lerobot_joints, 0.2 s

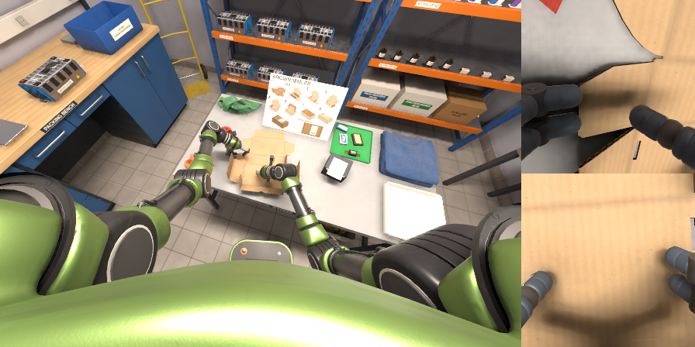R joints -22 -1 93 30 -60 99, 519 -16 21, 38 -5 -92, -5 -100 3, 90, tips 0 -54 145, 12 52 147, -12 55 145. L joints 6 32 45 53 -89 74, 628 158 19, -1 -24 -97, -5 -97 24, 33, tips 0 24 129, 12 -26 132, -12 -27 132. Torso joints 706. Base. Camera 93 6 872, 45 3 -89, 6 -100 0
{"right_j1.pos": -22.4, "right_j2.pos": -0.5, "right_j3.pos": 92.8, "right_j4.pos": 30.1, "right_j5.pos": -59.9, "right_j6.pos": 99.0, "right_grip.pos": 71, "right_thumb_x.pos": 0.0, "right_thumb_y.pos": -53.6, "right_thumb_z.pos": 145.2, "right_index_x.pos": 11.5, "right_index_y.pos": 51.7, "right_index_z.pos": 147.1, "right_middle_x.pos": -11.5, "right_middle_y.pos": 55.2, "right_middle_z.pos": 145.1, "left_j1.pos": 6.0, "left_j2.pos": 32.2, "left_j3.pos": 44.9, "left_j4.pos": 53.0, "left_j5.pos": -89.5, "left_j6.pos": 74.2, "left_grip.pos": 26, "left_thumb_x.pos": 0.0, "left_thumb_y.pos": 23.8, "left_thumb_z.pos": 129.4, "left_index_x.pos": 11.5, "left_index_y.pos": -26.3, "left_index_z.pos": 131.7, "left_middle_x.pos": -11.5, "left_middle_y.pos": -26.5, "left_middle_z.pos": 131.8, "t1.pos": 706.5, "forward.pos": 0.0, "left.pos": 0.0, "turn_left.pos": 0.0}

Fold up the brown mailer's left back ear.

{"right_j1.pos": -22.3, "right_j2.pos": -0.4, "right_j3.pos": 90.9, "right_j4.pos": 30.4, "right_j5.pos": -59.2, "right_j6.pos": 98.1, "right_grip.pos": 70, "right_thumb_x.pos": 0.0, "right_thumb_y.pos": -53.3, "right_thumb_z.pos": 145.7, "right_index_x.pos": 11.5, "right_index_y.pos": 51.4, "right_index_z.pos": 147.0, "right_middle_x.pos": -11.5, "right_middle_y.pos": 52.1, "right_middle_z.pos": 146.4, "left_j1.pos": 5.0, "left_j2.pos": 30.3, "left_j3.pos": 51.8, "left_j4.pos": 55.7, "left_j5.pos": -92.3, "left_j6.pos": 79.1, "left_grip.pos": 15, "left_thumb_x.pos": 0.0, "left_thumb_y.pos": 24.0, "left_thumb_z.pos": 129.5, "left_index_x.pos": 11.5, "left_index_y.pos": -21.7, "left_index_z.pos": 130.5, "left_middle_x.pos": -11.5, "left_middle_y.pos": -22.2, "left_middle_z.pos": 131.1, "t1.pos": 705.6, "forward.pos": 0.0, "left.pos": 0.0, "turn_left.pos": 0.0}
